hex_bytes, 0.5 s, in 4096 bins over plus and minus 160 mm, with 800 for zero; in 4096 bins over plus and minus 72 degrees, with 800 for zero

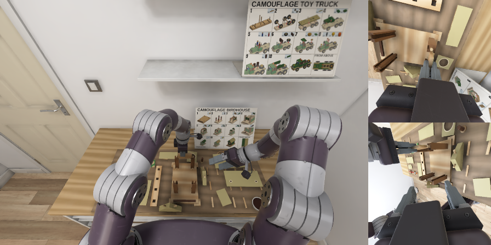R 155 618 361, -73 68 9, 68 72 9, 73. L -9 688 469, -1 100 0, 1 0 100, 7. Base. Camera 863, 0 69 73, 100 0 0

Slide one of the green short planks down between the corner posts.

8008008008008008003987F37FFAD0800800800FED800800800
